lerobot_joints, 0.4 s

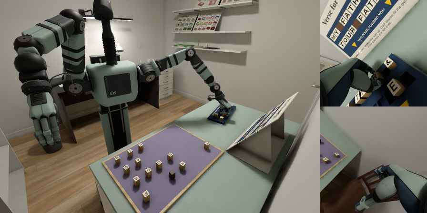R joints 164 -13 -38 115 -39 -18 -2, 482 -291 303, 0 0 -100, 100 0 0, 81, tips 13 -10 103, 18 89 104, 3 90 105, -11 90 102. L joints 148 58 -40 84 -14 -7 -42, 400 635 36, 0 0 -100, -94 -35 0, 7, tips 13 -26 104, 13 -53 105, 5 -37 52, -8 -36 47. Torso joints 692. Base. Camera 945 -213 561, -77 46 -45, 52 86 -1
{"right_j1.pos": 164.5, "right_j2.pos": -13.3, "right_j3.pos": -37.8, "right_j4.pos": 114.5, "right_j5.pos": -39.0, "right_j6.pos": -18.3, "right_j7.pos": -2.3, "right_grip.pos": 100, "right_thumb_x.pos": 12.5, "right_thumb_y.pos": -10.3, "right_thumb_z.pos": 103.3, "right_index_x.pos": 17.7, "right_index_y.pos": 89.0, "right_index_z.pos": 104.3, "right_middle_x.pos": 3.3, "right_middle_y.pos": 89.6, "right_middle_z.pos": 105.3, "right_ring_x.pos": -10.5, "right_ring_y.pos": 89.9, "right_ring_z.pos": 102.2, "left_j1.pos": 148.1, "left_j2.pos": 57.6, "left_j3.pos": -39.5, "left_j4.pos": 84.4, "left_j5.pos": -13.9, "left_j6.pos": -6.7, "left_j7.pos": -42.2, "left_grip.pos": 8, "left_thumb_x.pos": 12.8, "left_thumb_y.pos": -26.1, "left_thumb_z.pos": 104.2, "left_index_x.pos": 12.8, "left_index_y.pos": -53.2, "left_index_z.pos": 104.6, "left_middle_x.pos": 5.3, "left_middle_y.pos": -37.4, "left_middle_z.pos": 52.4, "left_ring_x.pos": -8.3, "left_ring_y.pos": -36.0, "left_ring_z.pos": 46.7, "t1.pos": 691.9, "forward.pos": 0.0, "left.pos": 0.0, "turn_left.pos": 0.0}

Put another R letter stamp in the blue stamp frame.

{"right_j1.pos": 164.5, "right_j2.pos": -13.3, "right_j3.pos": -37.8, "right_j4.pos": 114.5, "right_j5.pos": -39.0, "right_j6.pos": -18.3, "right_j7.pos": -2.3, "right_grip.pos": 100, "right_thumb_x.pos": 12.5, "right_thumb_y.pos": -10.3, "right_thumb_z.pos": 103.3, "right_index_x.pos": 17.8, "right_index_y.pos": 89.0, "right_index_z.pos": 104.3, "right_middle_x.pos": 3.3, "right_middle_y.pos": 89.6, "right_middle_z.pos": 105.3, "right_ring_x.pos": -10.6, "right_ring_y.pos": 89.9, "right_ring_z.pos": 102.2, "left_j1.pos": 147.7, "left_j2.pos": 57.9, "left_j3.pos": -39.4, "left_j4.pos": 84.1, "left_j5.pos": -14.0, "left_j6.pos": -6.8, "left_j7.pos": -42.4, "left_grip.pos": 0, "left_thumb_x.pos": 12.8, "left_thumb_y.pos": -34.1, "left_thumb_z.pos": 102.2, "left_index_x.pos": 13.8, "left_index_y.pos": -45.2, "left_index_z.pos": 102.6, "left_middle_x.pos": 5.3, "left_middle_y.pos": -37.4, "left_middle_z.pos": 52.3, "left_ring_x.pos": -8.3, "left_ring_y.pos": -36.1, "left_ring_z.pos": 46.6, "t1.pos": 691.9, "forward.pos": 0.0, "left.pos": 0.0, "turn_left.pos": 0.0}
